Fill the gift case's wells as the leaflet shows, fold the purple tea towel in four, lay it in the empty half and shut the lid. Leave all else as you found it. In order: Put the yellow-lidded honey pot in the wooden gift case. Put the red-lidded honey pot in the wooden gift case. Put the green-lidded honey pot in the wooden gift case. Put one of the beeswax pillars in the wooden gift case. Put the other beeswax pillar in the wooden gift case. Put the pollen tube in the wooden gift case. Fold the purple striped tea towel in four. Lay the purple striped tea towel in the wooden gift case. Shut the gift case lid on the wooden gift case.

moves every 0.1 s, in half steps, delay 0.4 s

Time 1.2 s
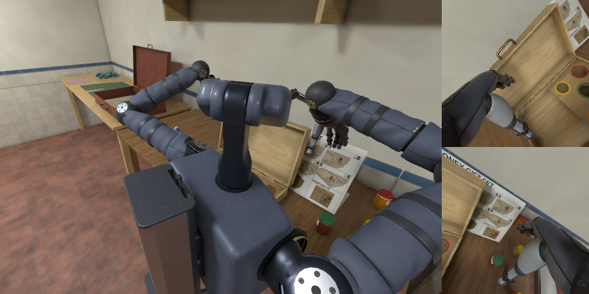C531 R584585399500600500585500552096t515488623i521606624m504606625r487607622l472604602e608551320 L505585468500600500415500448096t515512623i521394624m504394625r487393622l472396602e416571431

hold
E490502
E466506
E433512
E403517
E383521
E378522
E390520
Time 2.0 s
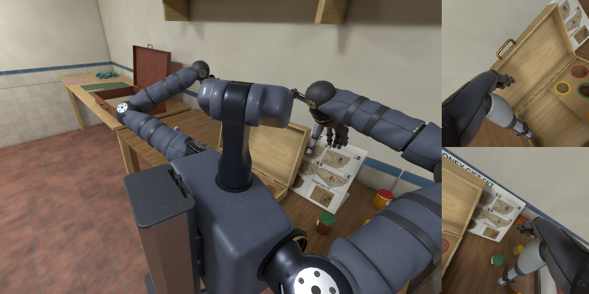C531 R584584399500600500585500552096t515488623i521606624m504606625r487607622l472604602e608551320 L505585468500600500415500448096t515512623i521394624m504394625r487393622l472396602e416571431

E417515
hold
hold
hold
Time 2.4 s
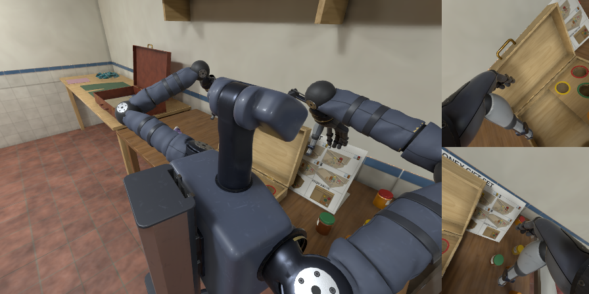C531 R584585399500600500585500552096t515488623i521606624m504606625r487607622l472604602e608551320 L505585468500600500415500448096t515512623i521394624m504394625r487393622l472396602e416571431

hold
hold
hold
hold
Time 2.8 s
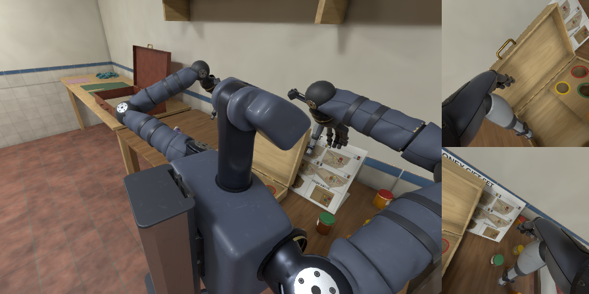C531 R584585399500600500585500552096t515488623i521606624m504606625r487607622l472604602e608551320 L505585468500600500415500448096t515512623i521394624m504394625r487393622l472396602e416571431

B500500502
B498500510
B496500523
L496500500 B494500538
R495498502 B492500550
B490499560
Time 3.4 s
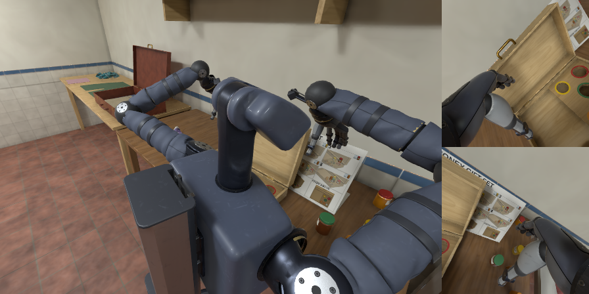C531 R584585399500600500585500553096t515488623i521606624m504606625r487607622l472604602e608551320 L504585468500600500415500447096t515512623i521394624m504394625r487393622l472396602e416571431

L497498498 B489499566
R498500499 L497498498 B488499570
B488499570
B489499568
